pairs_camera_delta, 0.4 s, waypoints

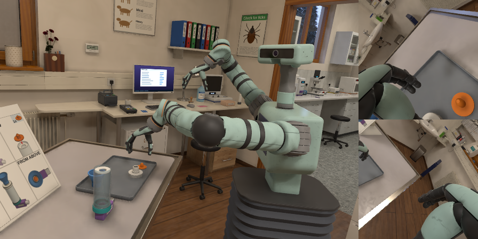R 72 -142 1214, -9 97 24, -99 -10 6, 81, tips 13 -10 103, 18 89 104, 3 90 105. L -152 123 1050, -9 97 23, 98 12 -13, 63, tips 13 -1 105, 17 -77 105, 3 -78 106. Base. Camera 471, 9 -97 -24

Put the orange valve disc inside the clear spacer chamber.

R: position x=+0 y=+0 z=+0 | L: position x=+6 y=+5 z=+36 rotation rx=+0.6 ry=+0.6 rz=-0.1 grip=+1 thumb thumb_x=+0 thumb_y=+0 thumb_z=+0 index index_x=+0 index_y=+0 index_z=+0
